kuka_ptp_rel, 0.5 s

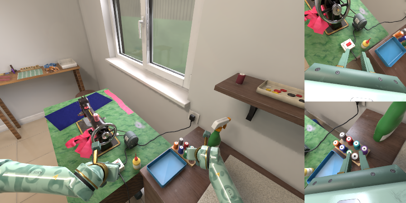R joints 29 -4 -27 75 160 69 -5, 588 -38 892, 63 18 -75, 26 -97 -1, 23. L joints 34 65 -74 136 31 -94 -61, 378 283 946, 66 14 -74, 21 -98 -1, 34. Torso joints 420. Base. Head 18 34. Camera 125 28 1476, 79 26 -56, 31 -95 0

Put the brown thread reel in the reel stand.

R: PTP_REL {A1 -0.24, A2 -0.66, A3 0.74, A4 -3.21, A5 0.64, A6 -3.83, A7 0.73}
R: GRIP(16.8)
